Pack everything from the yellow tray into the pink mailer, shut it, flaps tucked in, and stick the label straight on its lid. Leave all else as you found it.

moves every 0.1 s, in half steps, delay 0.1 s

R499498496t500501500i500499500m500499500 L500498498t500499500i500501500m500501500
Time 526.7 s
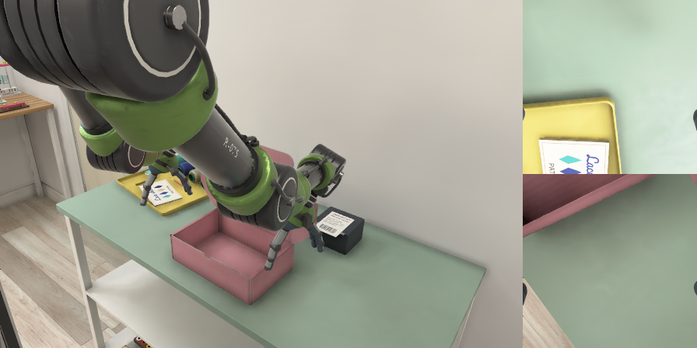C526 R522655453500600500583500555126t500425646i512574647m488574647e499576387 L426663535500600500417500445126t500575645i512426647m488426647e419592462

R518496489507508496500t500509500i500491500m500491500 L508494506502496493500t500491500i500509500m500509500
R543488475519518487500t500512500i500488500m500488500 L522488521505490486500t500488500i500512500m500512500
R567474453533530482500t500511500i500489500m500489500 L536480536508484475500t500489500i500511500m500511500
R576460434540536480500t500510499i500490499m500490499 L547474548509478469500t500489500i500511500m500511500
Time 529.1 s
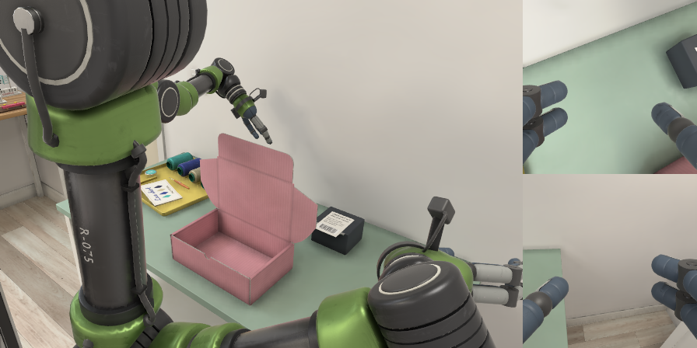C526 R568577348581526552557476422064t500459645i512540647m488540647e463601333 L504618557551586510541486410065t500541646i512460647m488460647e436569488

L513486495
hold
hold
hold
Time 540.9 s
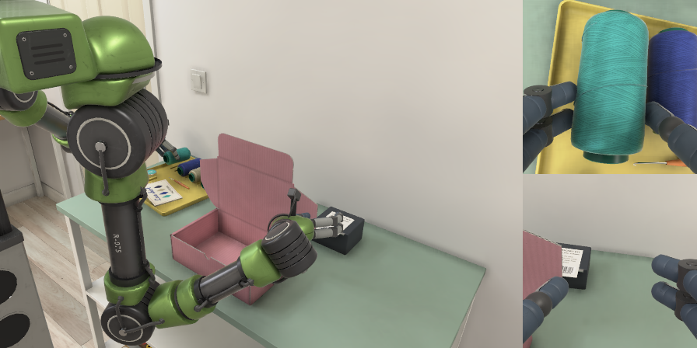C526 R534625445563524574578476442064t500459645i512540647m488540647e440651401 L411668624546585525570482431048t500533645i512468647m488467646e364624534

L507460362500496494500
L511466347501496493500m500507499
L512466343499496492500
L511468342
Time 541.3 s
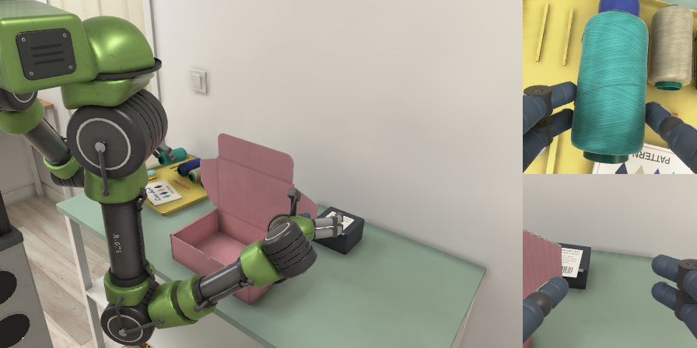C526 R534625445563524574578476442064t500459645i512540647m488540647e440651401 L412661601548584526571481433048t500533646i512468647m488467646e363641512

L510468343498498493500
L511468344500498494500
L511468344498496493500t500493499m500506499
L511468344498496493500
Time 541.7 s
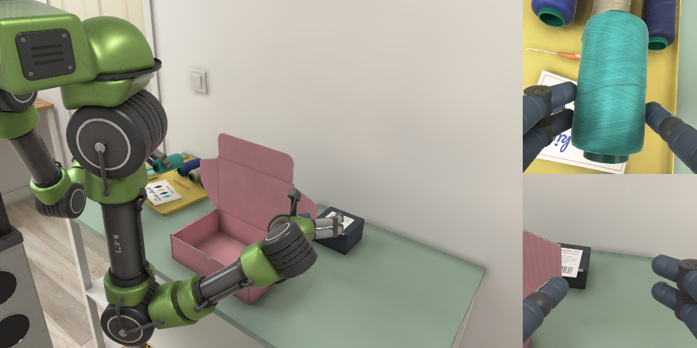C526 R534625445563524574578476442064t500459645i512540647m488540647e440651401 L413656574550582527572478434048t500533646i512468647m488467646e361649489

L512468343499496492500
L514470344
L521472348498498493500
L543480356495498496500
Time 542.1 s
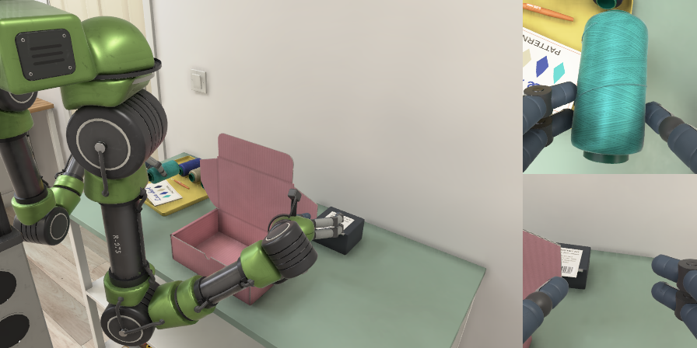C526 R534625445563524574578476442064t500459645i512540647m488540647e440651401 L416651546552581529573476436048t500533646i512468647m488467646e357651465

L568490367493500496500
L594500380491500498500
L609506393490502499500
L618510398489502501500
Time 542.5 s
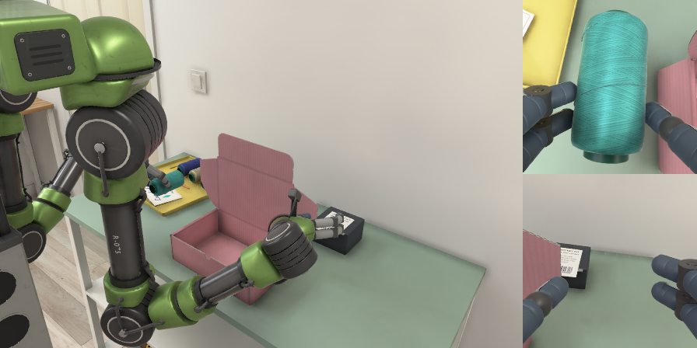C526 R534625445563524574578476442064t500459645i512540647m488540647e440651401 L428649523552581526573472438048t500533646i512468647m488467646e349650453

L621510400489502501500
L622510399490502499500
L622510399490502499500
L622510399490502499500
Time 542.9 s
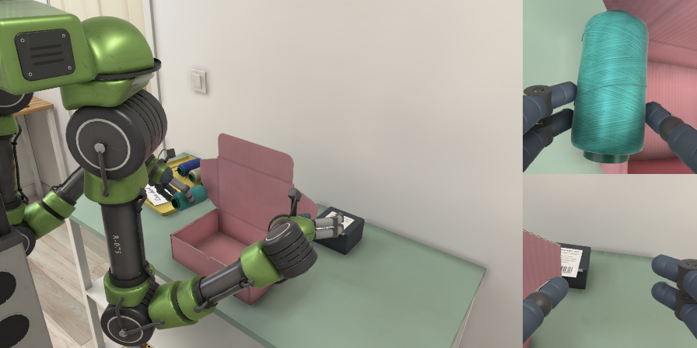C526 R534625445563524574578476442064t500459645i512540647m488540647e440651401 L449651505551584520574470439049t500533646i512468647m488467646e347651461

L622510399487502500500
L623510397487502500500
L622512399490500499500
L624518400493500499500
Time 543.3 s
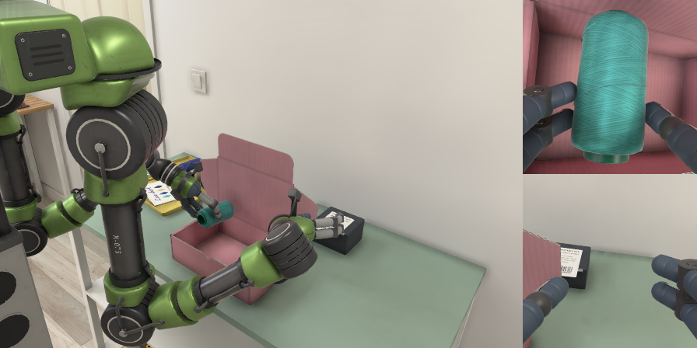C526 R534625445563524574578476442064t500459645i512540647m488540647e440651401 L470653488550585514574466441048t500533646i512468647m488467646e358652468

L618530406497498495500
L607556423506496490500
L588580446513492488500
L563594472513494490500
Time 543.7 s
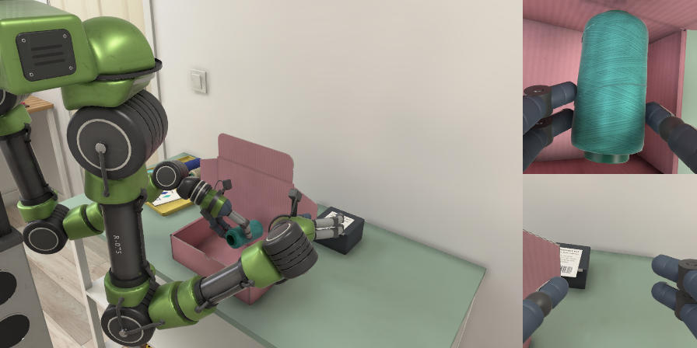C526 R535625445563524574578476442064t500459645i512540647m488540647e440651401 L490660473552584515574464443048t500533646i512468647m488467646e368651468

L539592491509496492500
L523578501
L512558505
L506530502
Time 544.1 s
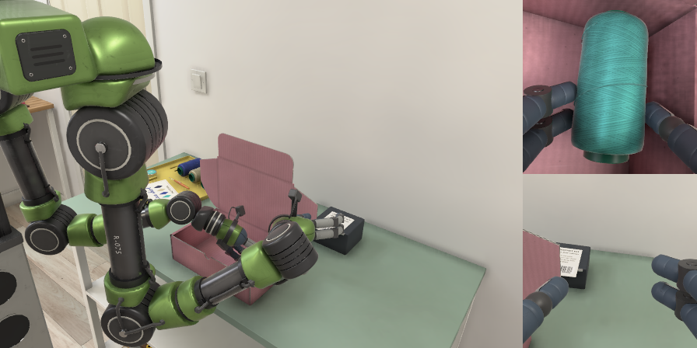C526 R535625445563524574578476442064t500459645i512540647m488540647e440651401 L498676470555581521574465443048t500533646i512468647m488467646e369651468

hold
hold
hold
hold
hold
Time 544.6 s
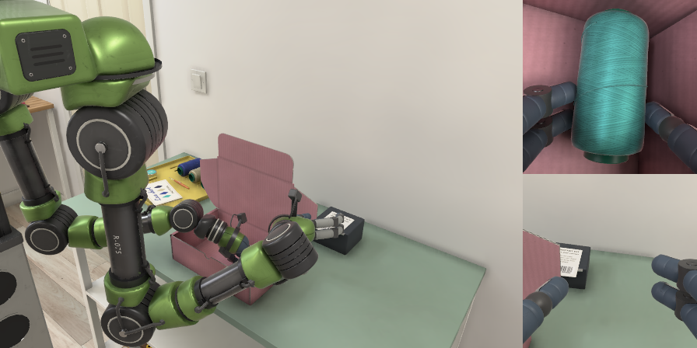C526 R535625445563524574578476442064t500459645i512540647m488540647e440651401 L498678471555581521574464443049t500533646i512468647m488467646e369651468

L497498503
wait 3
Lt500495499i500504499m500504499
Lt500499500i500501500m500501500
Lt500501500i500499500m500499500
Lt500503500i500497500m500498500
Lt500504500i500496500m500496500
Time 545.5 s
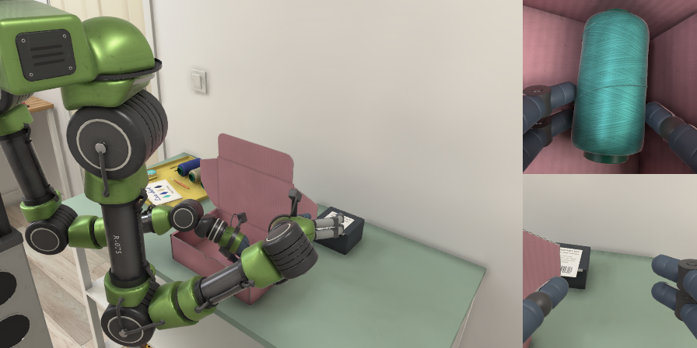C526 R535625445563524574578476442064t500459645i512540647m488540647e440651401 L498678471555581521574464443051t500535646i512467647m488466647e369651468

Lt500504500i500496500m500496500
hold
Li500498500
hold
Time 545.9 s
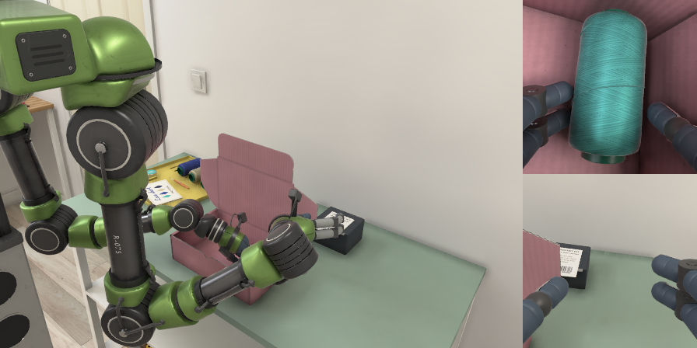C526 R535625445563524574578476442064t500459645i512540647m488540647e440651401 L498678471555581521574464443058t500538646i512463647m488462647e369651468

L496498499
L490490499t500503500i500497500m500497500
L476472498
L455450507499502502500m500498500
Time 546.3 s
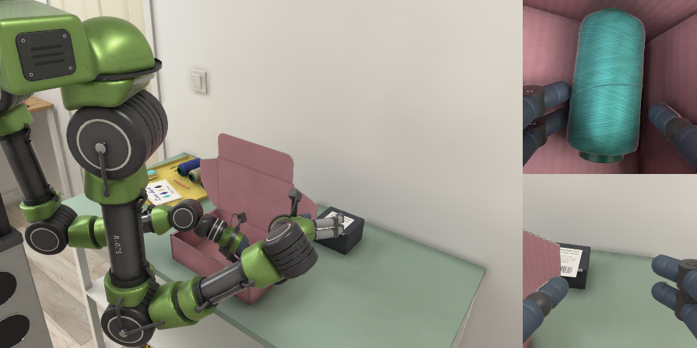C526 R535625445563524574578476442064t500459645i512540647m488540647e440651401 L498677471555581521574464443061t500540646i512462647m488461647e368651468

L428436533
L409428562500504503500
L396428583500504506500
L393430593500504506500
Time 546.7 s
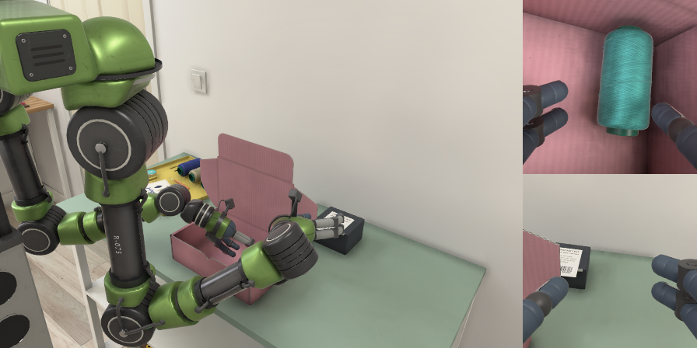C526 R534625445563524574578476442064t500459645i512540647m488540647e440651401 L485667478555581519573465442064t500541646i512460647m488460647e358652468

L393432598500504506500
L394440604502504504500
L397454612
L401470620502504501500
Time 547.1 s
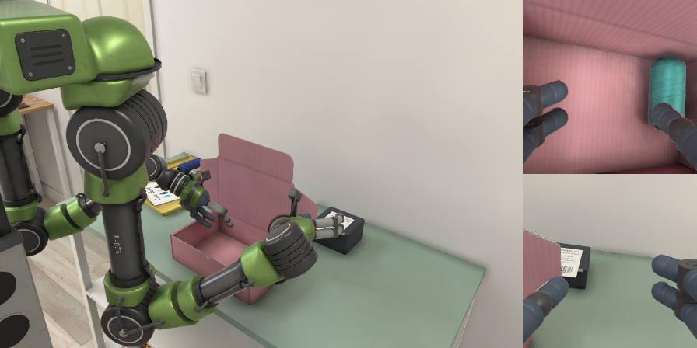C526 R534625445563524574578476442064t500459645i512540647m488540647e440651401 L467655495553583518572467440064t500541646i512460647m488460647e352651465

L407486628
L413498634501502498500
L415504638503500497500
L415506638503500497500
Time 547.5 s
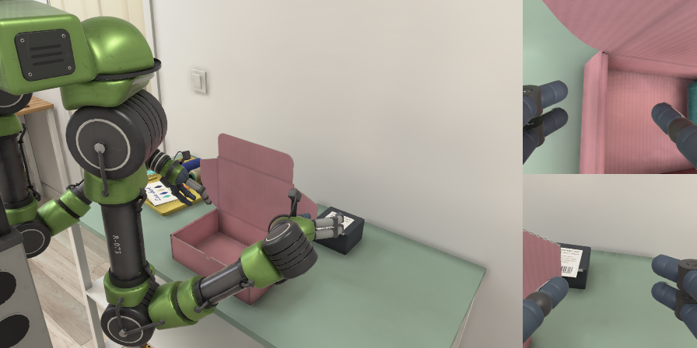C526 R534625445563524574578476442064t500459645i512540647m488540647e440651401 L451653517554582517571466438064t500541646i512460647m488460647e355651464

L417506639
L424508643501502498500
L436514647499502502500
L447518652498504506500
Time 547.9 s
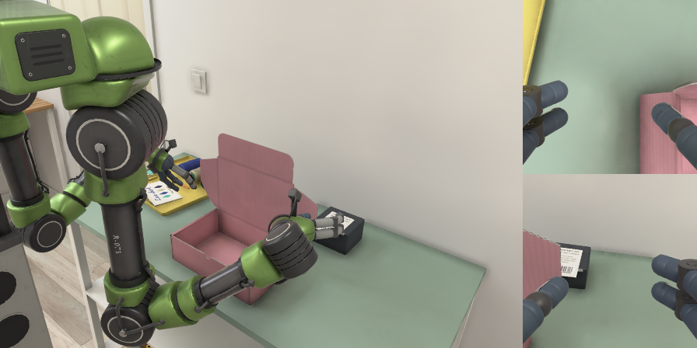C526 R534625445563524574578476442064t500459645i512540647m488540647e440651401 L438654542556581517570465437064t500541646i512460647m488460647e361651475

L456520654496504507500
L461520655496506507500
L465518653495506509500
L465518653497506510500
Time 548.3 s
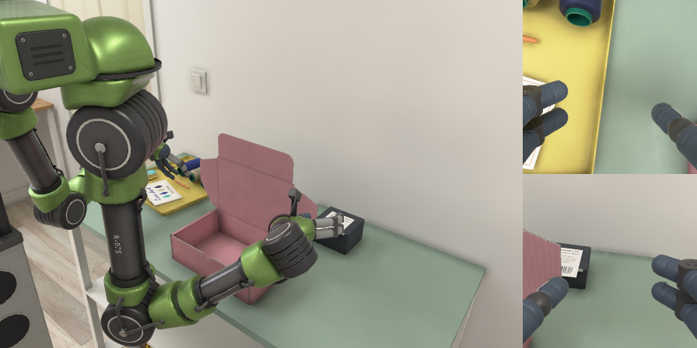C526 R534625445563524574578476442064t500459645i512540647m488540647e440651401 L430658569554583513569466436064t500541646i512460647m488460647e366646498

L466518652497506510500
L466520652498506509500
L467520648496506507500
L468518640496504507500
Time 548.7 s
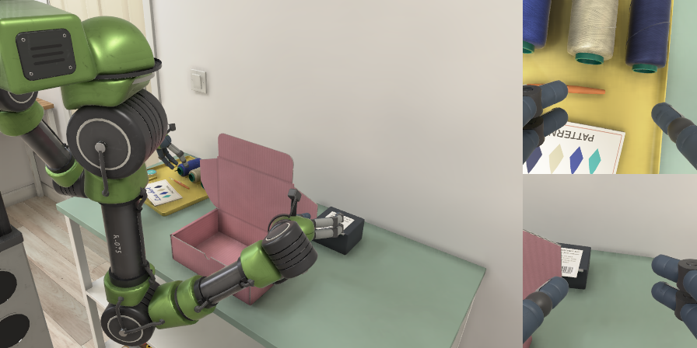C526 R534625445563524574578476442064t500459645i512540647m488540647e440651401 L424662596550586508568468434064t500541646i512460647m488460647e368633523

L475514620496504507500
L479510593499502507500
L486506554
L495502522500500503500
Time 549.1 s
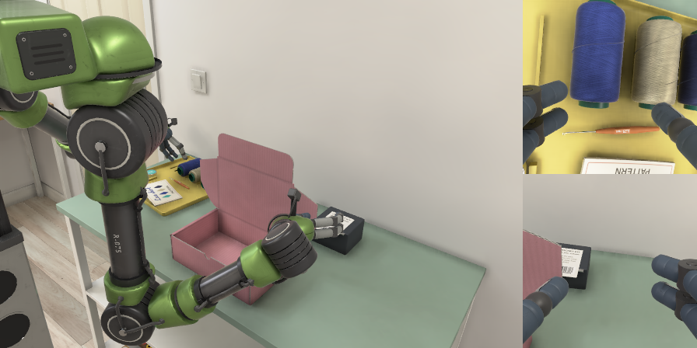C526 R534625445563524574578476442064t500459645i512540647m488540647e440651401 L420665617547588505567468433064t500541646i512460647m488460647e369616541

hold
L500498497
hold
hold
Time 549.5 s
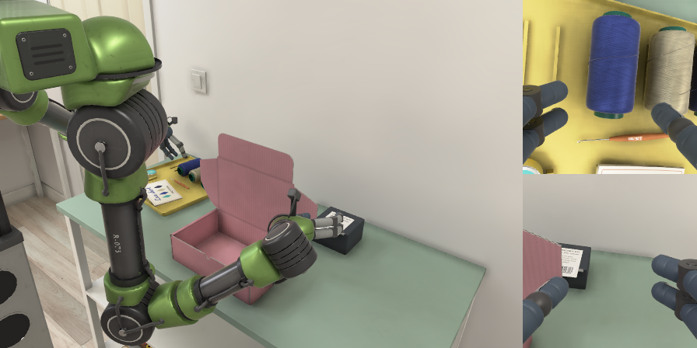C526 R534625445563524574578476442064t500459645i512540647m488540647e440651401 L419665618546589505567469433064t500541646i512460647m488460647e369614542

hold
L501498496
hold
L501498496
hold
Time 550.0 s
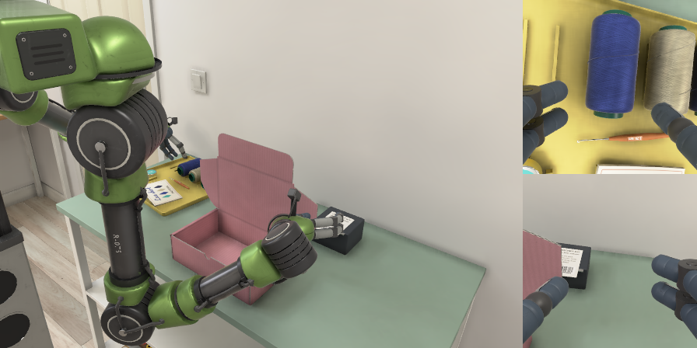C526 R534625445563524574578476442064t500459645i512540647m488540647e440651401 L420665618546589505567469433064t500541646i512460647m488460647e369615542

hold
L508514496
L518530497
L525542498
L527548499
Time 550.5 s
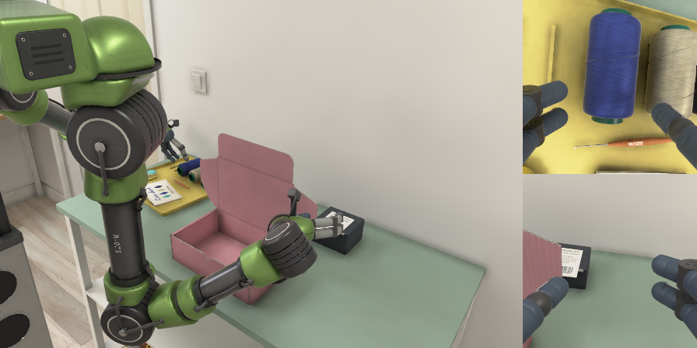C526 R534625445563524574578476442064t500459645i512540647m488540647e440651401 L422670618546589504567469433064t500541646i512460647m488460647e370613543

L526546501
L523542501
L514526499
hold
